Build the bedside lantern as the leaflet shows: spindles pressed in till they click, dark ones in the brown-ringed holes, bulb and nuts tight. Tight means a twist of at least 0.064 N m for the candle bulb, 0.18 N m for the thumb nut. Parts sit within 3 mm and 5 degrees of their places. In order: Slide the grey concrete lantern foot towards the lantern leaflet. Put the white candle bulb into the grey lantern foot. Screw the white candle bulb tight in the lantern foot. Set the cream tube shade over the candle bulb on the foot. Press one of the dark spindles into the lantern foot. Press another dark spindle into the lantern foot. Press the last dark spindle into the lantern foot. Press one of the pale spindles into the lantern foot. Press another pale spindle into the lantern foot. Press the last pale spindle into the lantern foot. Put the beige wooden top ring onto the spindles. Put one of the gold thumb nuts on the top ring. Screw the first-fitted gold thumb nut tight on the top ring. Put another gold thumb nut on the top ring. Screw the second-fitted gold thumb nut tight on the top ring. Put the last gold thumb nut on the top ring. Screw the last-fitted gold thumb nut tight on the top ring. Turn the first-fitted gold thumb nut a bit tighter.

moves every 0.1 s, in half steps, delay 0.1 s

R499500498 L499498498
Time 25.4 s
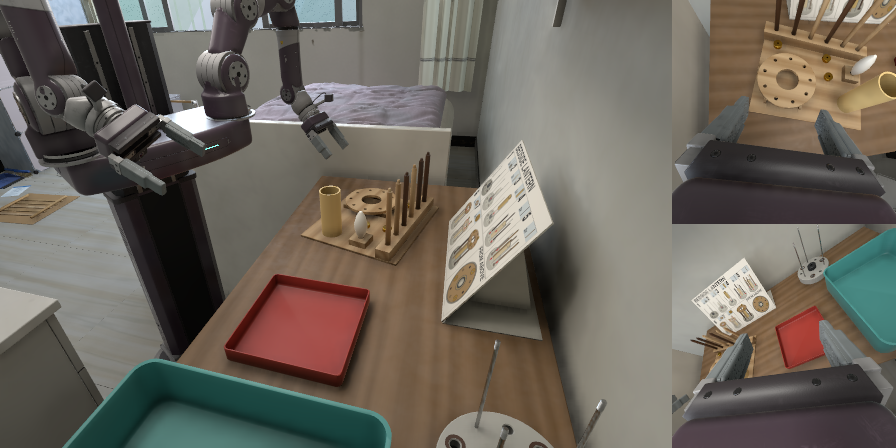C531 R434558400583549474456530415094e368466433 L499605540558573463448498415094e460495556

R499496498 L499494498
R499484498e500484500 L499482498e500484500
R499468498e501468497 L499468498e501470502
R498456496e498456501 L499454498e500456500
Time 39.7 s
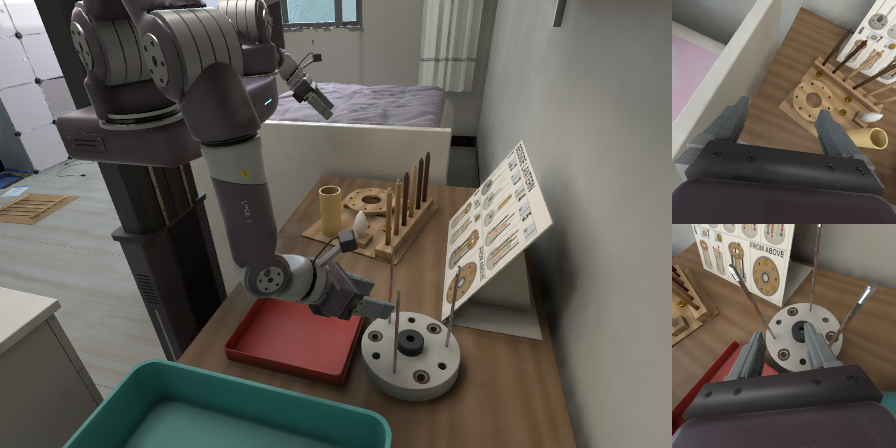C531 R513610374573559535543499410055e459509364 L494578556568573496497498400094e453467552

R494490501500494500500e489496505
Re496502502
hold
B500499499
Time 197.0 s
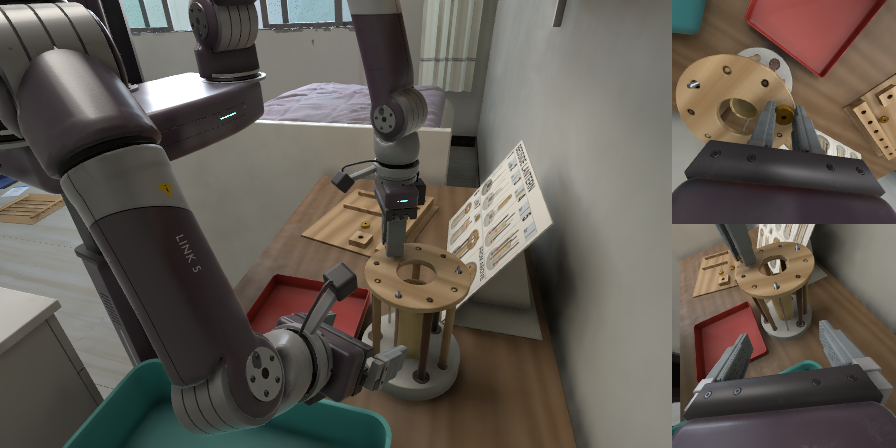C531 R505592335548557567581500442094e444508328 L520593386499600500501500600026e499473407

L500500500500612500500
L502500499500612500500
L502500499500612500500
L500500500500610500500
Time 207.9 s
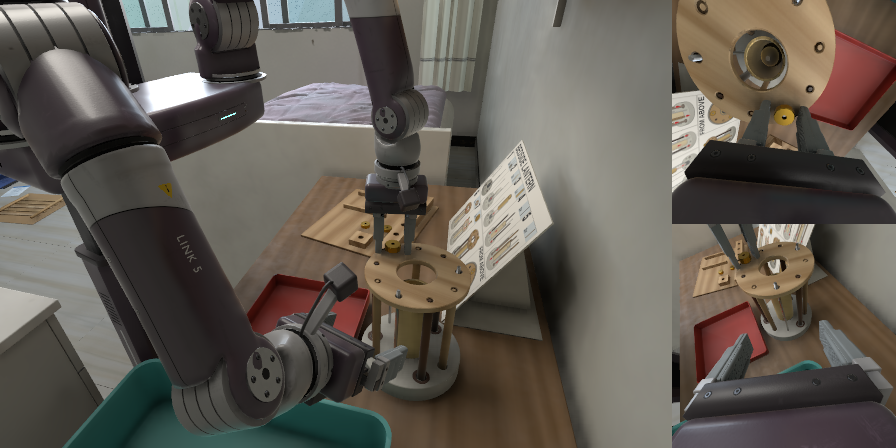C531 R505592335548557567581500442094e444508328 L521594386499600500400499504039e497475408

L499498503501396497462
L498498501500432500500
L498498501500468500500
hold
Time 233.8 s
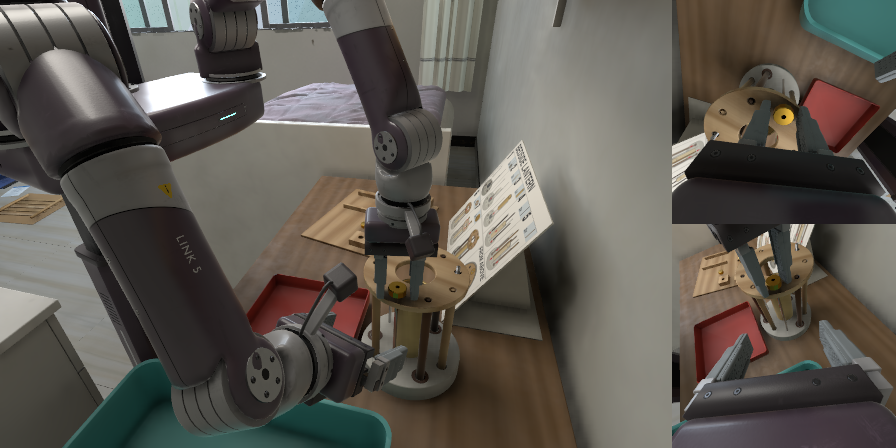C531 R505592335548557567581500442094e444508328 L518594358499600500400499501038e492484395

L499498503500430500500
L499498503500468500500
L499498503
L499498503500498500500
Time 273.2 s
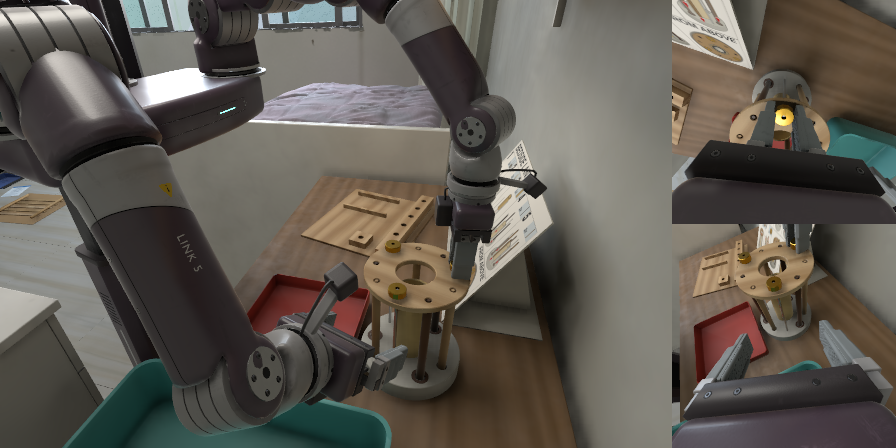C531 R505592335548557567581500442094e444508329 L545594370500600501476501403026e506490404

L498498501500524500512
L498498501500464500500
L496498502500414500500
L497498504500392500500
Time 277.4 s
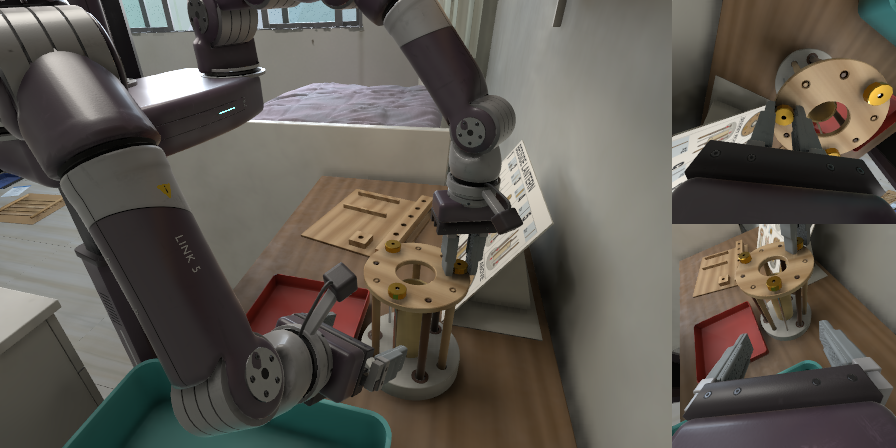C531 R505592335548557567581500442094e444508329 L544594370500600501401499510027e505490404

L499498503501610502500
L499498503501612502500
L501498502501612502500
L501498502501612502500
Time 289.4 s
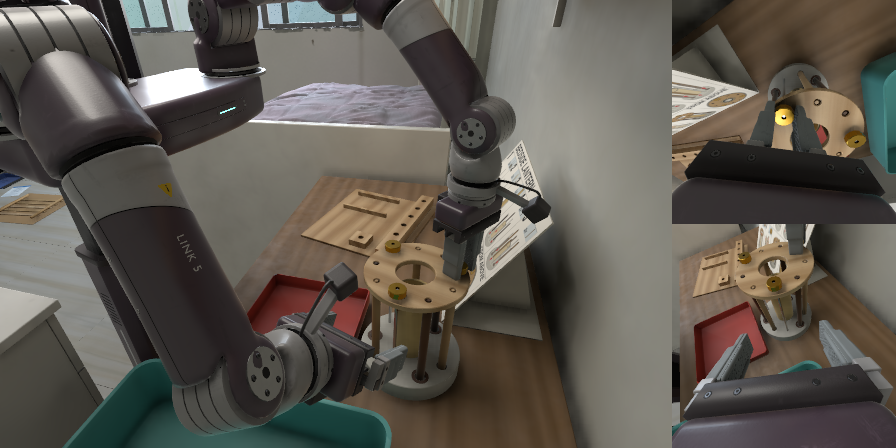C531 R505592335548557567581500442094e444508329 L545594370499600501420500440027e505492405

hold
hold
L498498501500544500500
L498498501500588500500
L499498503500606500500
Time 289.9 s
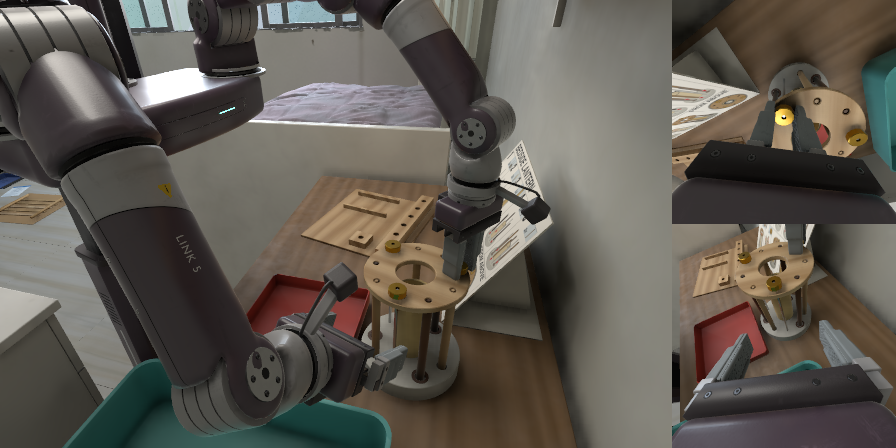C531 R505592335548557567581500442094e444508329 L544594370499600501413500450027e505492405

L499498503499606503500
L499498503499606503500
L499498503499606503500
L499498503499606503500
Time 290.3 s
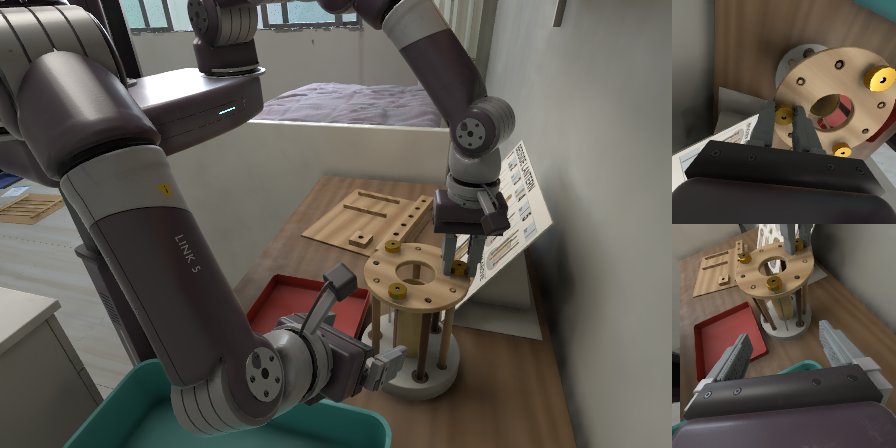C531 R505592335548557567581500442094e444508329 L544594370499600501403499526027e505492405

L499498503501606502500
L501498502501606502500
L501498502501606502500
L501498502501606502500
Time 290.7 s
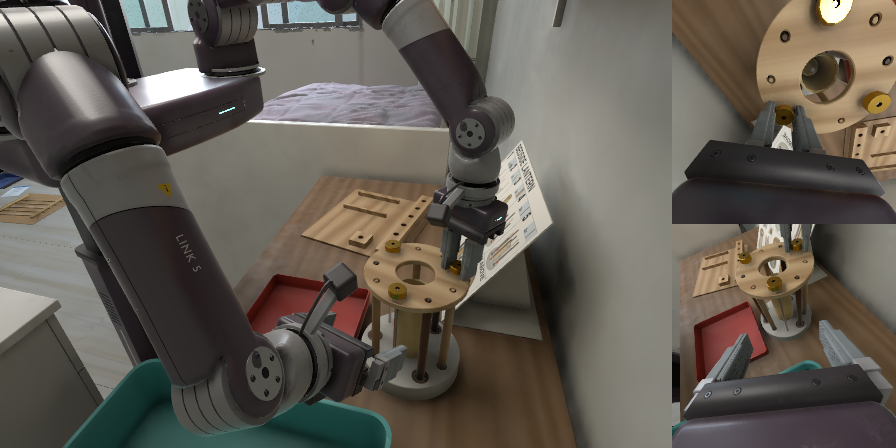C531 R505592335548557567581500442094e444509329 L544594370499600501449499586027e505492405

L501498502500606500500
L501498502500608500500
L501498502498608501500
L500498500499608503500
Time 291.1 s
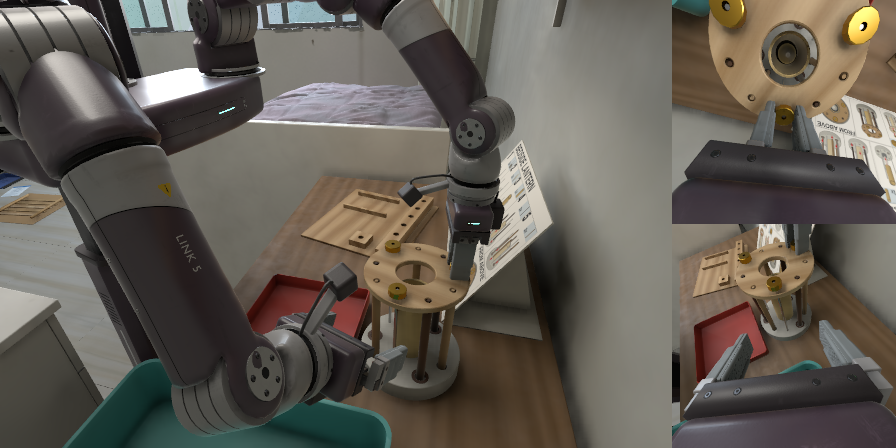C531 R505592335548557567581500442094e444509329 L544594370499600501525499597027e505492405

L498498501501606502500
L498498501500606500500
L499498503500608500500
L499498503500610500500
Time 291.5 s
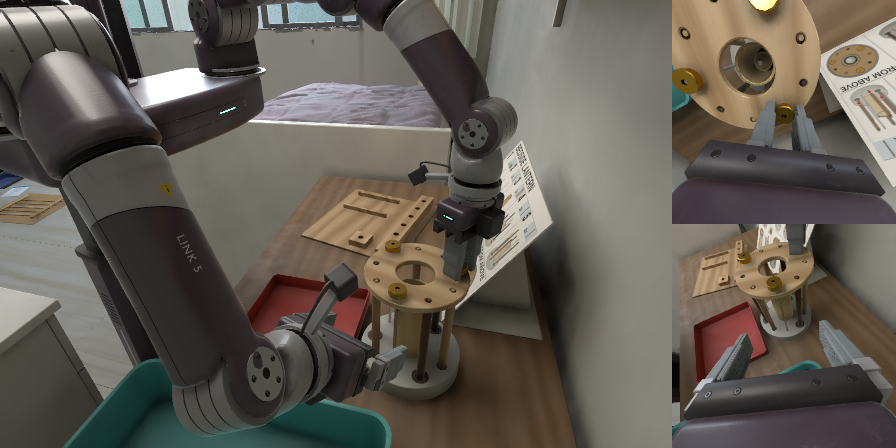C531 R505592335548557567581500442094e444508329 L545594370499600502586500552027e505493404

L499498503498610501500
L499498503498608501500
L499498503500608500500
L499498503500606500500
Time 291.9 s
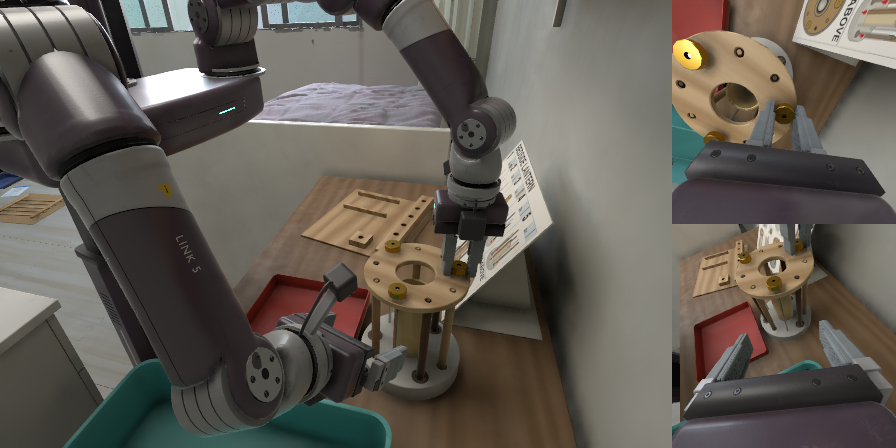C531 R505592335548557567581500442094e444508329 L544594370499600501597501475027e505492404

L501498502498602501500
L501498502498564501500
L501498502500524500500
hold
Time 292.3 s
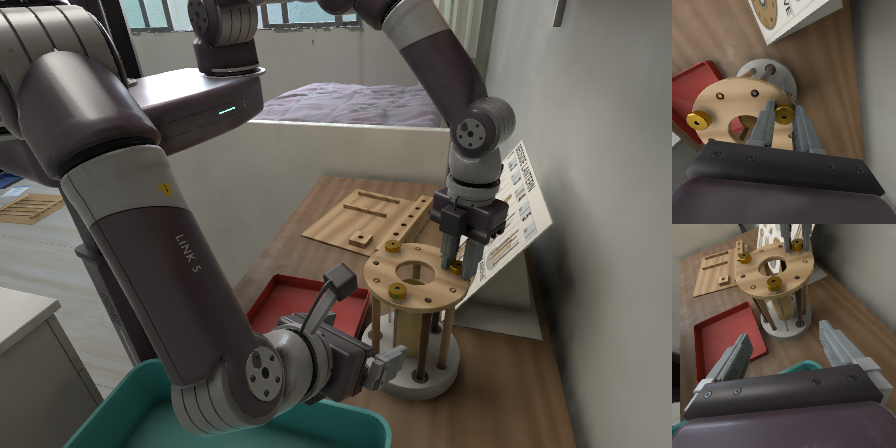C531 R505592335548557567581500442094e444508329 L544594370499600501562501422027e505492405

hold
L500498500500542500500
L500498500500574500500
L500498500500556500500
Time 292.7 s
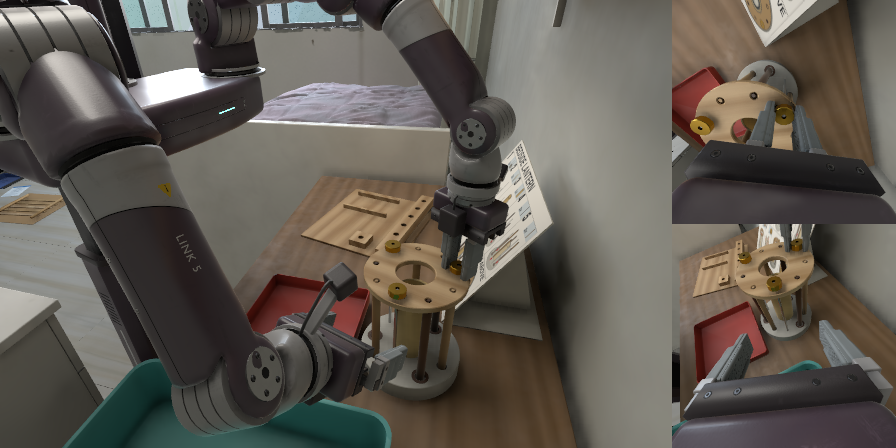C531 R505592335548557567581500442094e444509329 L544594370499600502552502414028e505492404

hold
L498498501497504499500
hold
hold
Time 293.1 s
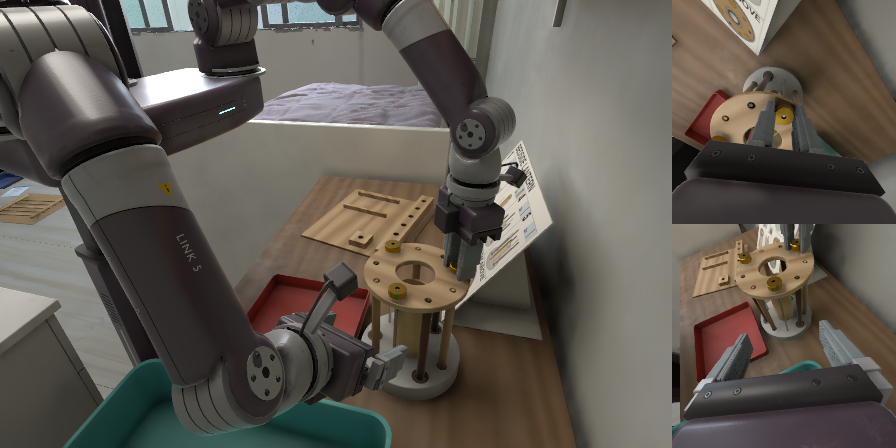C531 R505592335548557567581500442094e444509329 L544594370500600501529501404027e505492404

L498498501500500500514
hold
hold
hold
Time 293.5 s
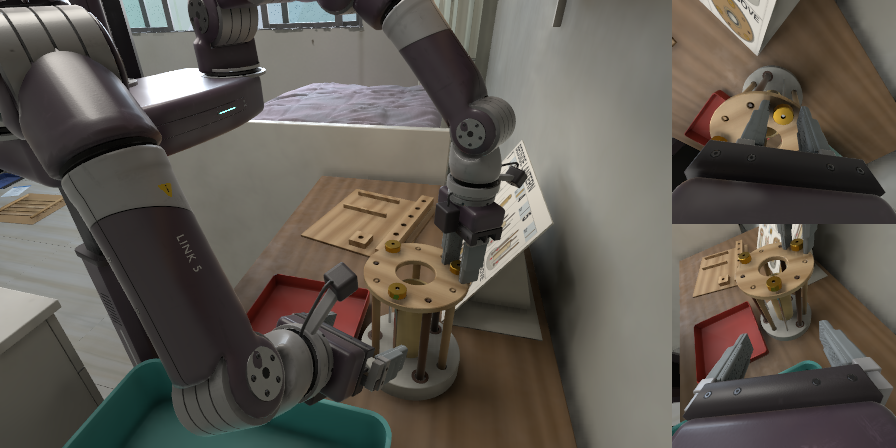C531 R505592335548557567581500442094e444508329 L544594370500600501528501404041e505492404

hold
hold
L497490504500460500500
L497484504500420500500
L495480504500404500500
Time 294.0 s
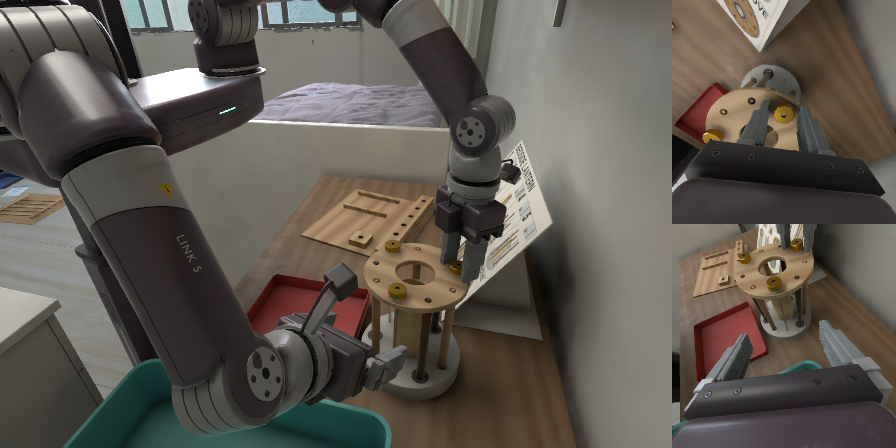C531 R505592335548557567581500442094e444508329 L544593370499600501547501412041e505492405

L494480505500402500500
L492480506500404500500
L490482507499404498500
L488484508500404500500
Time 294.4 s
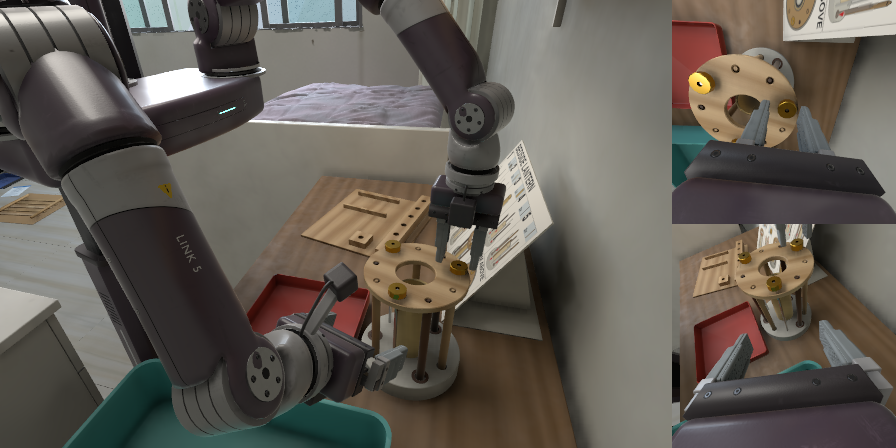C531 R505592335548557567581500442094e444508329 L543589370499600501593501464041e504487405

L485484510498404501500
L483486510498404501500
L484488512500402500500
L484490512500402500500
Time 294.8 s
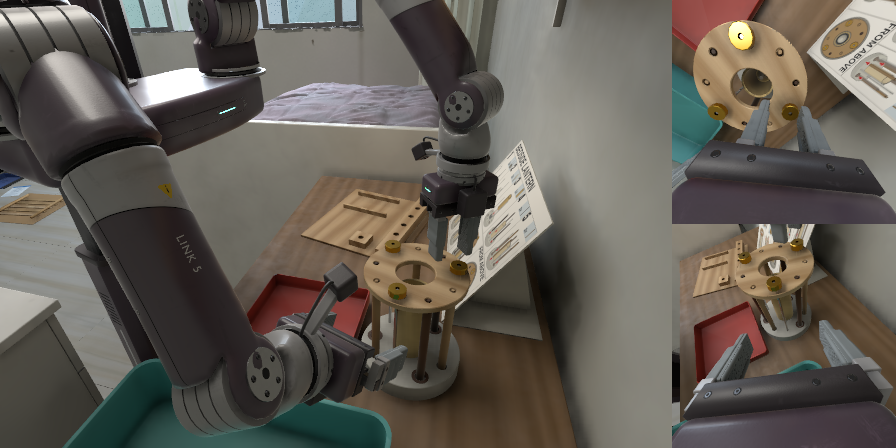C531 R505592335548557567581500442094e444508329 L540587372500600499594501535041e503482406

L482490513501404502500
L481490511501404502500
L479492512500404500500
L480492514500404500500
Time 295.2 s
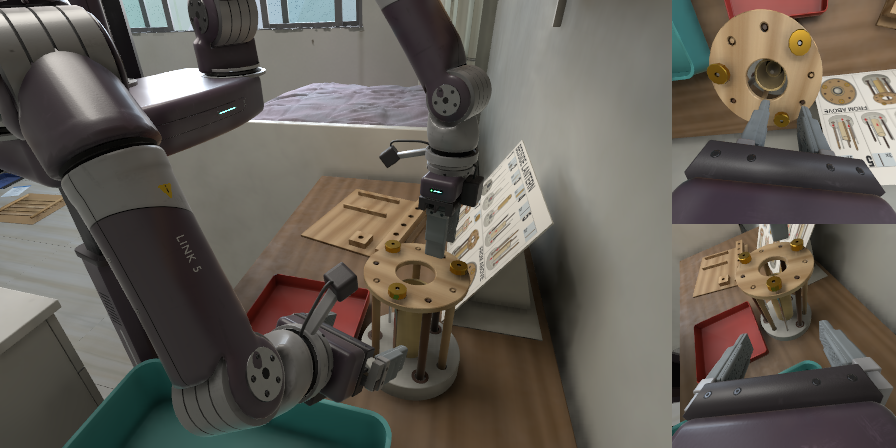C531 R505592335548557567581500442094e444508329 L537585374500600500548500588041e501478407

L480492514500404500500
L478496515500404500500
L478496515500404500500
L477498517498404501500
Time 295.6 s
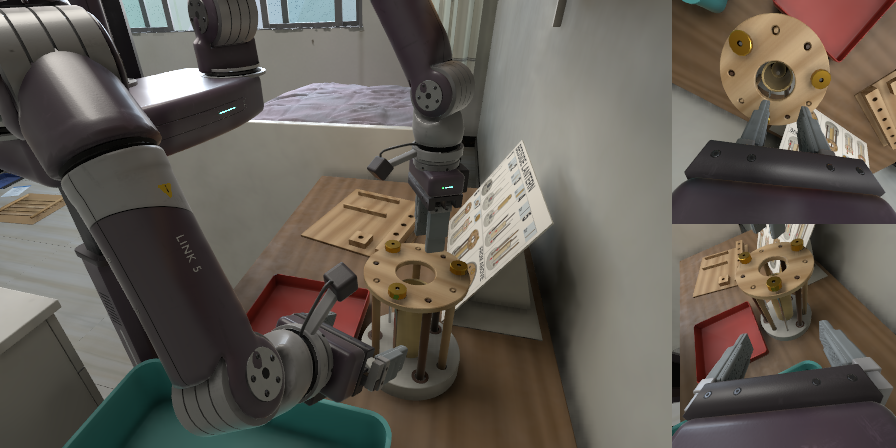C531 R505592335548557567581500442094e444508329 L533584377500600500478500598041e499474408

L479502517498404501500
L480502518500402500500
L478504519501402502500
L480504518500404500500
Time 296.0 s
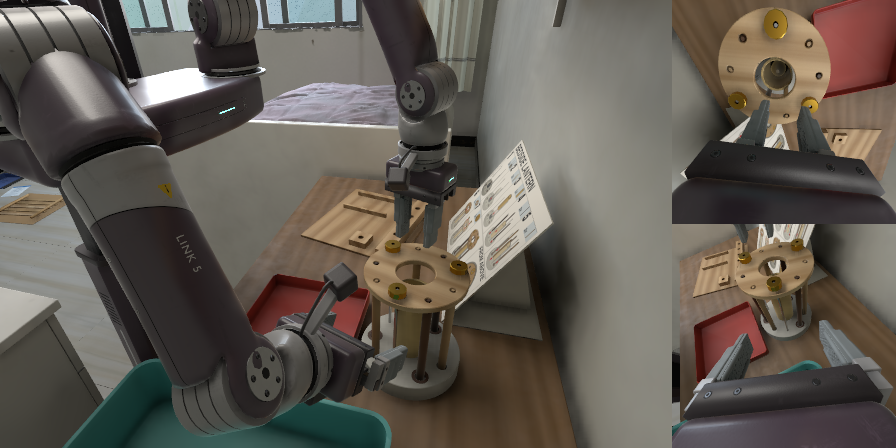C531 R505592335548557567581500442094e444509329 L528585380500600500419500559041e497472409

L481506520500404500500
L479508521500404500500
L479508521498404501500
L478512519498404501500
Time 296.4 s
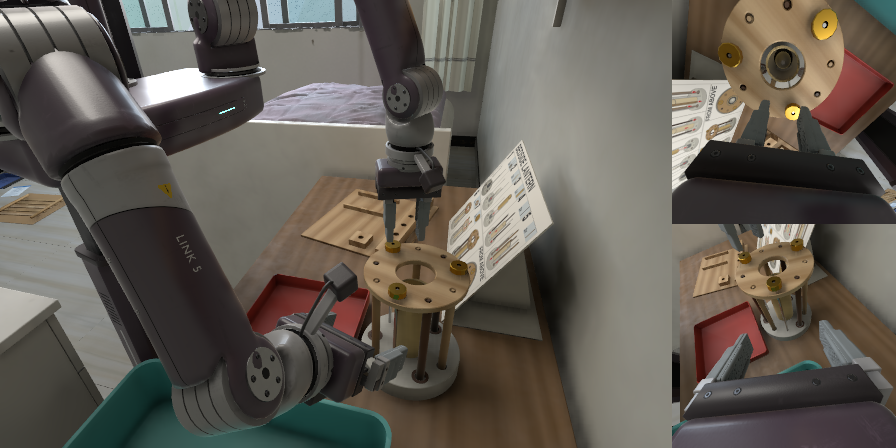C531 R505592335548557567581500442094e444509329 L524586384500600500400500491041e496471410

L482514518500410500500
L488510512501444502500
L495502504500480500500
hold
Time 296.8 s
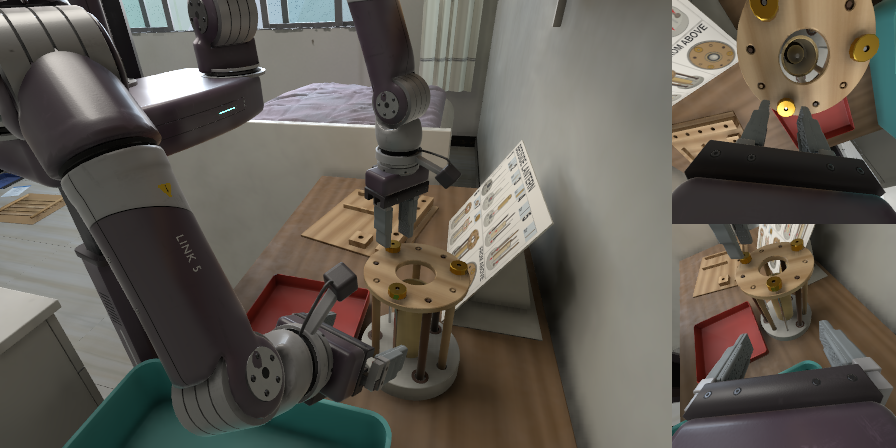C531 R505592335548557567581500442094e444509329 L521589387499600500418499443041e496471410

L498498501500500500500
hold
L499500503500500500497
L498512501
L496522500
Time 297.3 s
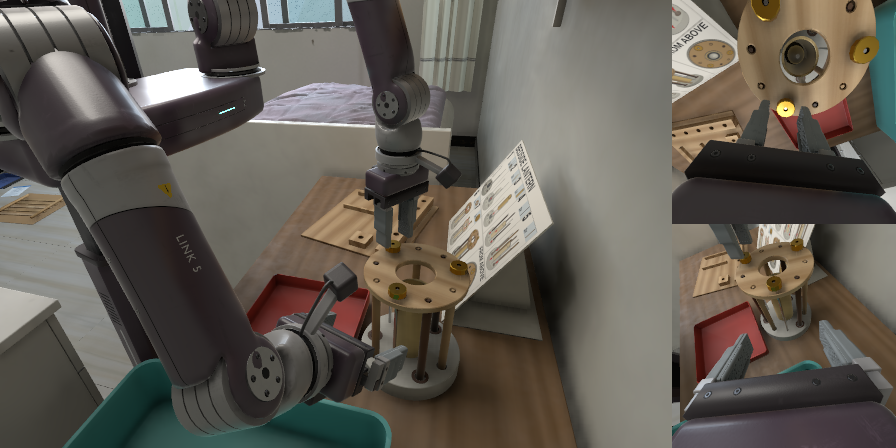C531 R505592335548557567581500442094e444509329 L521589387500600500418500442037e496471410

L494522501
L495516503
L496508502
hold
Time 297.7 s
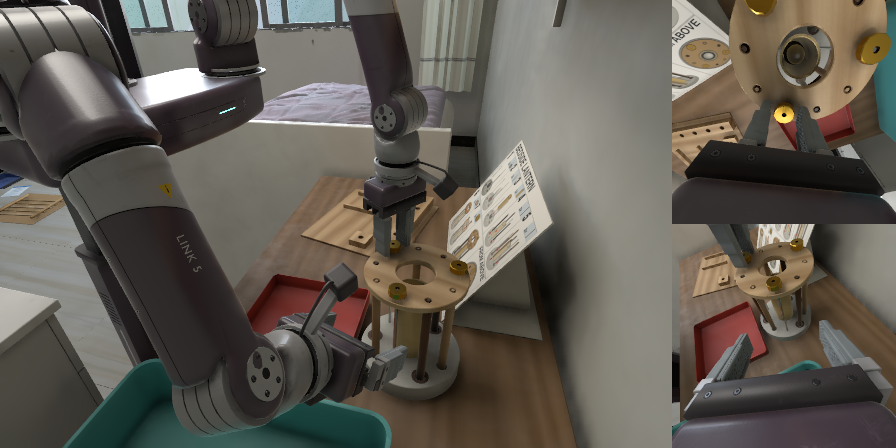C531 R505592335548557567581500442094e444509329 L520594387500600500418500442038e497475409

hold
L499498503500500500463
hold
hold
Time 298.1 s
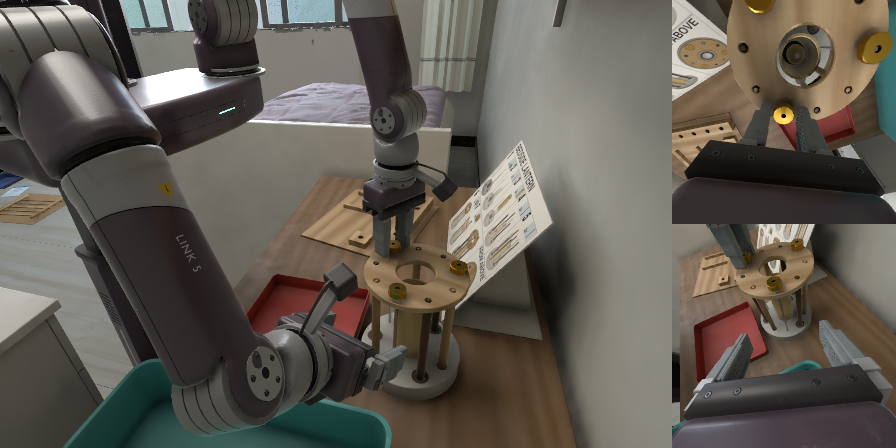C531 R505592335548557567581500442094e444508329 L520594387500600500418500443038e497475409

hold
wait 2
L500498500500544500500
L498498501500588500500
L498498501500604500500
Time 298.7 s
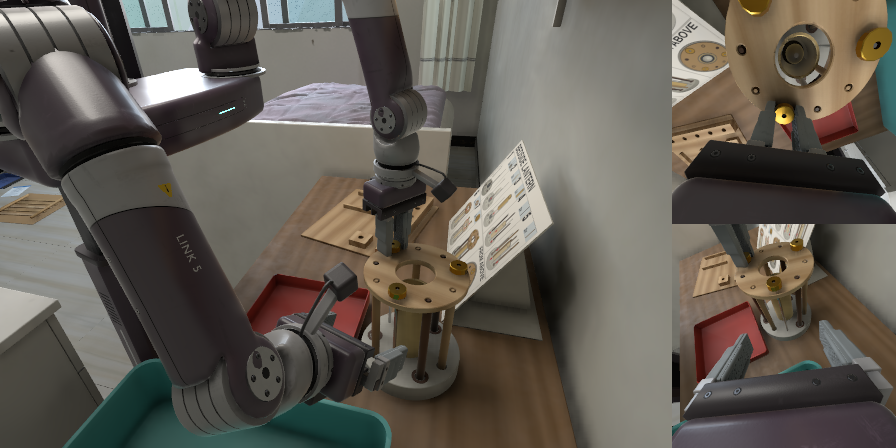C531 R505592335548557567581500442094e444509329 L520594387499600500412500453026e497475409

L498498501500604500500
L498498501500606500500
L498498501500606500500
L498498501500606500500
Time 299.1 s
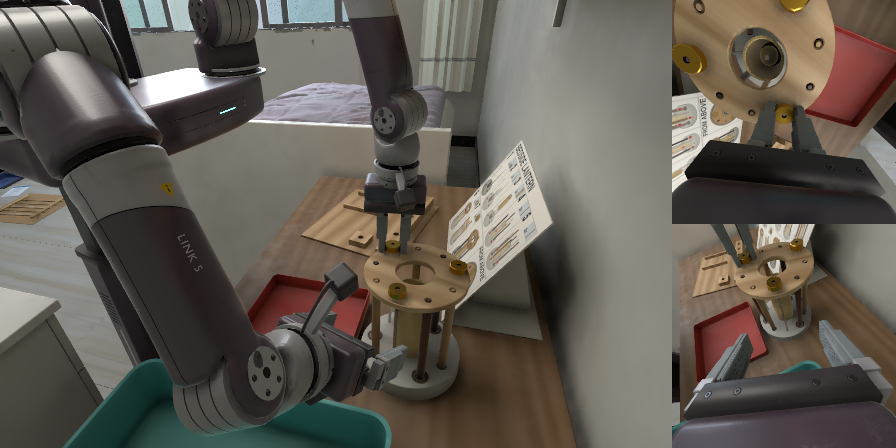C531 R505592335548557567581500442094e444509329 L521594387500600500404500528026e497475409

L498498501500606500500
L496498502501606502500
L496498502501606502500
L496498502501606502500
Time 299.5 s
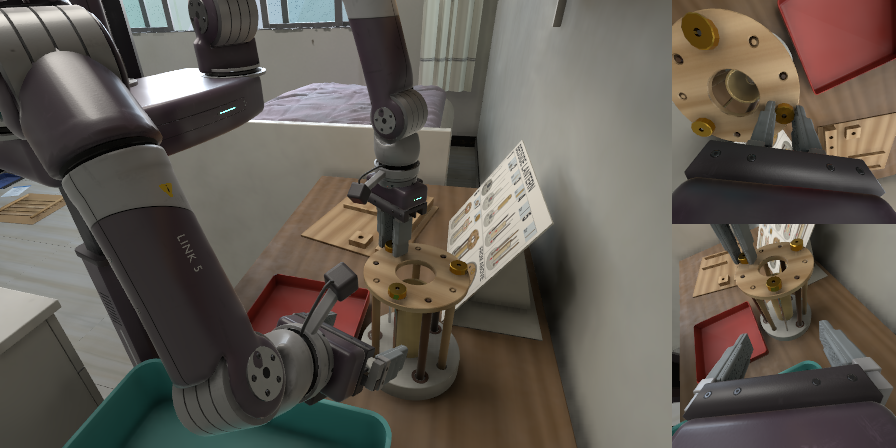C531 R505592335548557567581500442094e444508329 L521594387500600501452499588026e497475409

L496498502501606502500
L496498502501606502500
L496498502501606502500
L497498504501606502500
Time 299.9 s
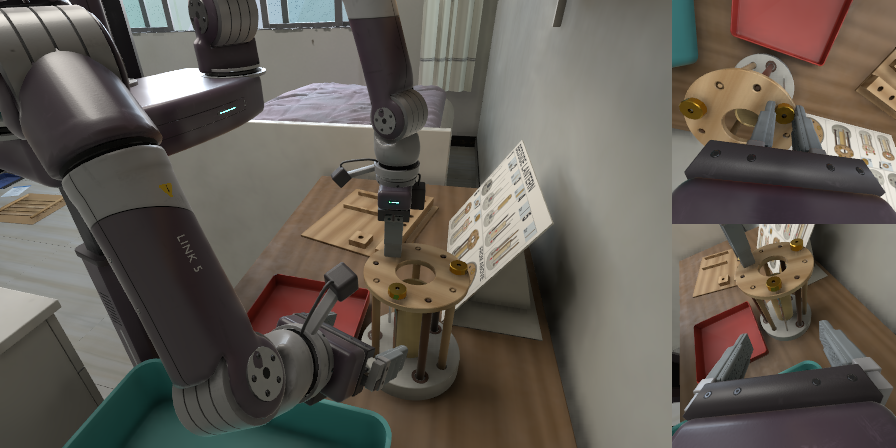C531 R505592335548557567581500442094e444508329 L521594386500600500529500596026e497475409

L497498504501604502500
L497498504501604502500
L497498504500606500500
L497498504500606500500
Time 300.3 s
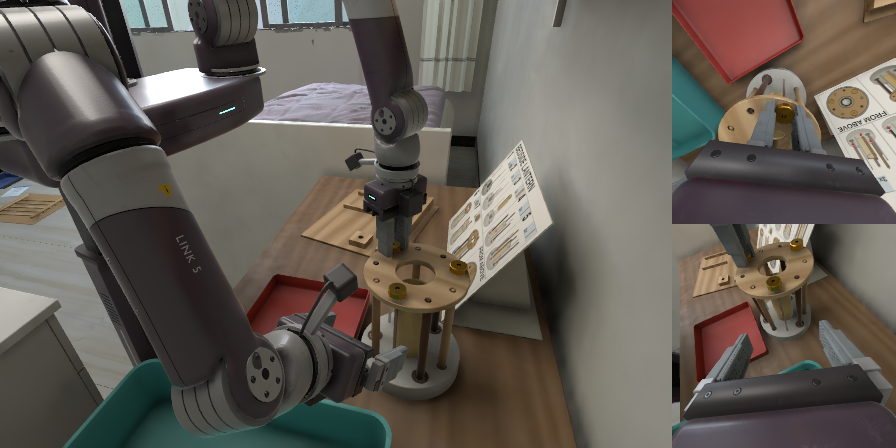C531 R505592335548557567581500442094e444508329 L521594386500600501588500548026e497475409

L497498504500606500500
L497498504500608500500
L497498504501608502500
L499498503501608502500
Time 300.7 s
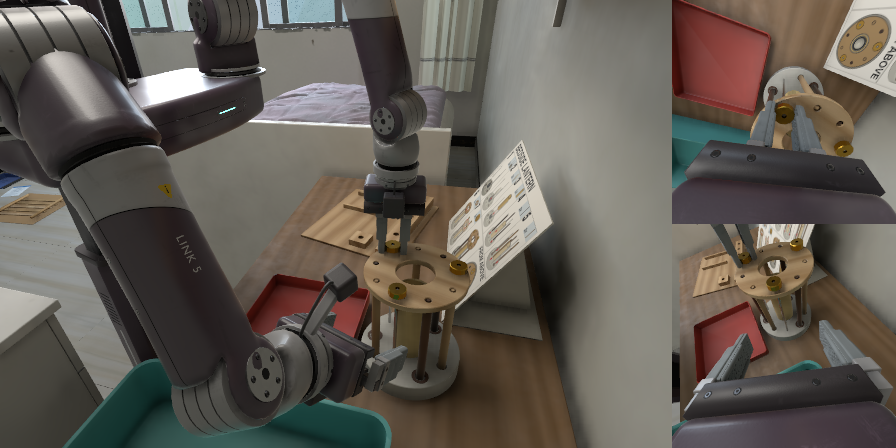C531 R505592335548557567581500442094e444508329 L520594386500600501596500472026e497475409

L499498503500600500500
L499500503500564500500
L499500503500526500500
hold
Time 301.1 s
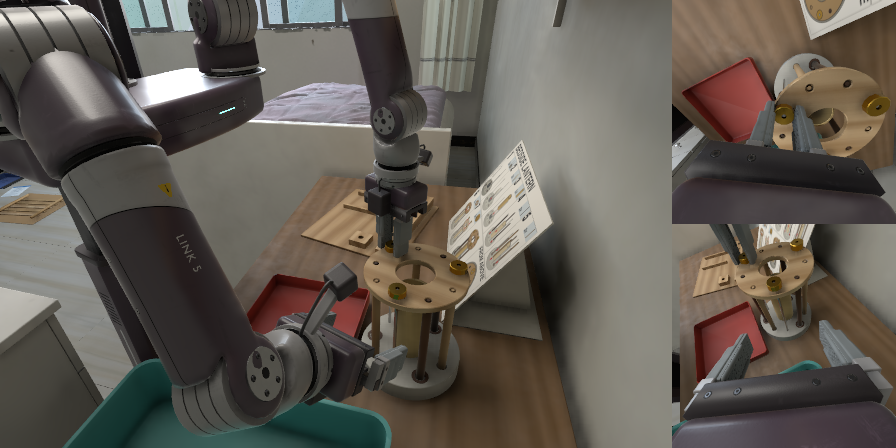C531 R505592335548557567581500442094e444508329 L520594386500600501560501420027e497475409

hold
L499498503500540500500
L499498503500572500500
L498498501500556500500
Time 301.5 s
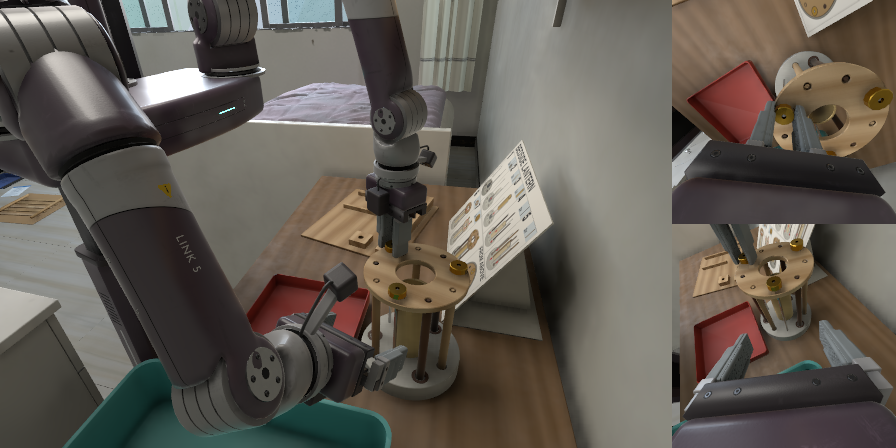C531 R505592335548557567581500442094e444509329 L521594387500600501549501413027e497475409

hold
hold
hold
hold
hold
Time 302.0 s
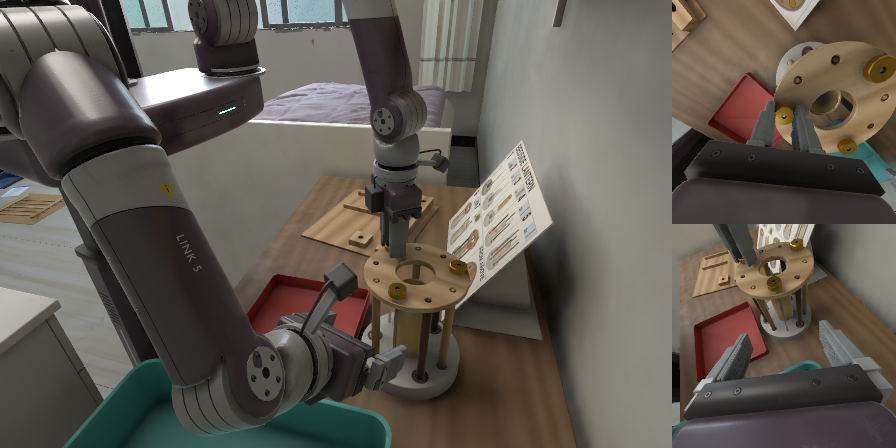C531 R505592335548557567581500442094e444508329 L521594386500600501527501404027e497475408

hold
hold
L498498501500502500514
hold
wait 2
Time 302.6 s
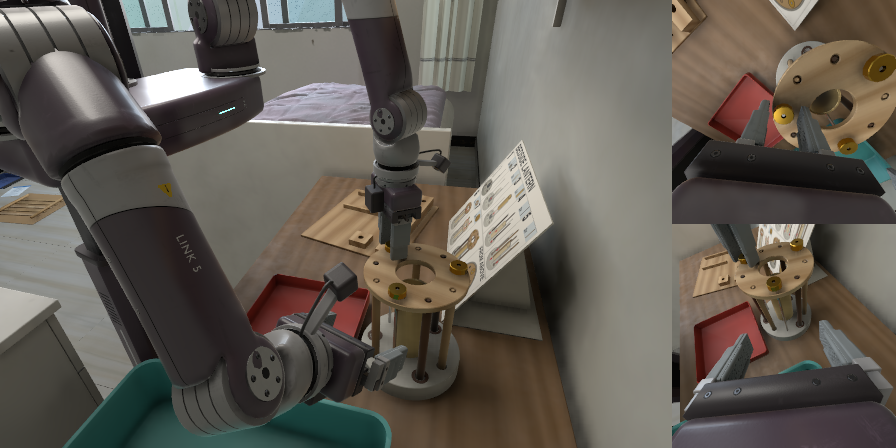C531 R505592335548557567581500442094e444509329 L520594386500600501526501404041e497475408

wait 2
L486470513
L471444527
L450440544
L436452557500502500500
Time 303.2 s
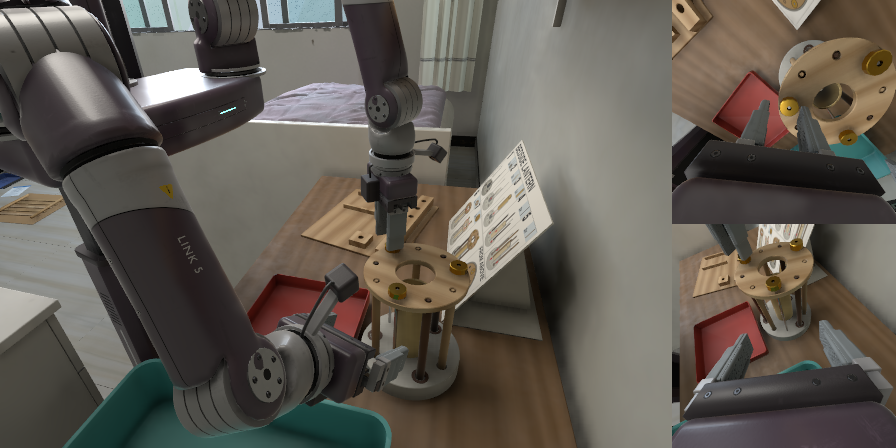C531 R505593335547557567581500442094e444509329 L518588389500600501526500404041e494469411

L435462559
L441468557
L452472547
L463476539
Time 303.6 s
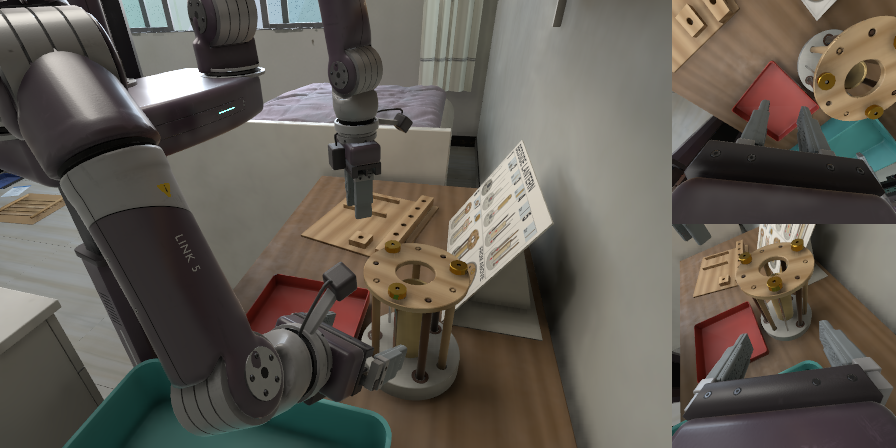C531 R505592335548557567582500442094e444509329 L505580400501600500525500403041e487457417

L478484524
hold
L497498504501498502500
hold
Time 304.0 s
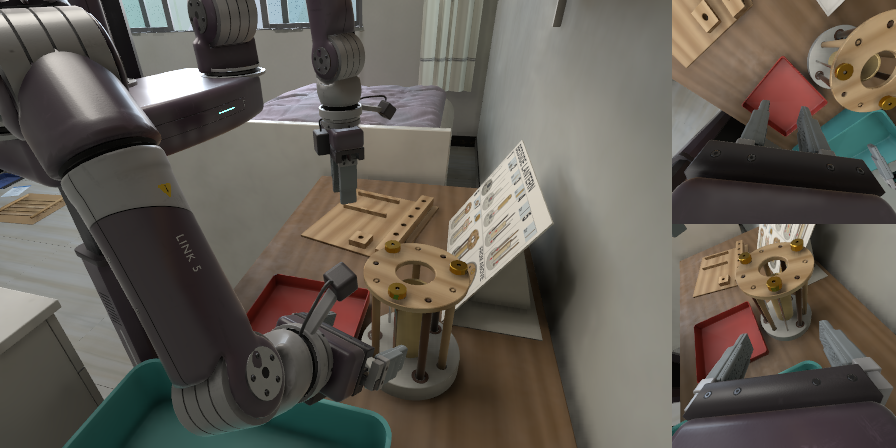C531 R505592335548557567581500442094e444509329 L500577405501600500525500403041e484453420

hold
hold
hold
hold
